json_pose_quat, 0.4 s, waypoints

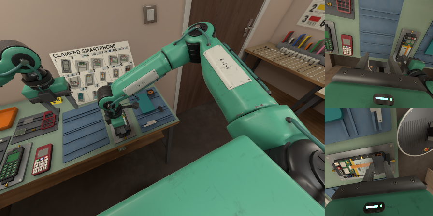R 504 4 36, 1 0 -100, -100 1 -1, 29. L 575 170 193, 0 0 -100, 0 -100 0, 58. Base. Camera 126 -33 552, 60 -29 -75, -44 -90 0
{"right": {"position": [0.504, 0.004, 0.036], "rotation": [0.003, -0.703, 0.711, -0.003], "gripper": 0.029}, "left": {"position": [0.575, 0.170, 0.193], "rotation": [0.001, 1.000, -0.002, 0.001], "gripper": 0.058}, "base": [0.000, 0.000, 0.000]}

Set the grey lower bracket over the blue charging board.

{"right": {"position": [0.504, 0.003, 0.035], "rotation": [0.002, -0.702, 0.712, -0.003], "gripper": 0.044}, "left": {"position": [0.574, 0.169, 0.193]}}
